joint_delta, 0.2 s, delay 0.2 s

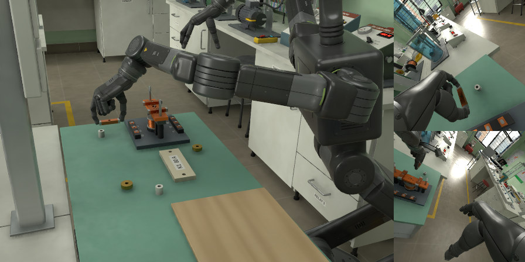R joints 13 124 23 126 105 -62 49, 415 -287 219, 0 0 -100, 100 0 0, 96, tips 15 -12 123, 21 106 124, 4 106 125, -13 107 122, -28 104 102. L joints 111 8 -100 64 66 -79 80, 679 29 74, 1 0 -100, -94 -34 -1, 36, tips 15 -12 124, 15 -81 125, 7 -44 64, -10 -41 57, -21 -40 52. Torso joints 170. Base. Camera 436 1139 556, -1 -91 -42, -100 0 2

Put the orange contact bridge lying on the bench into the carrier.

R496500499501497503502500 L575499549603546388557485t501485498i501516498m500499500r500498499l500499499 T501 B500500500
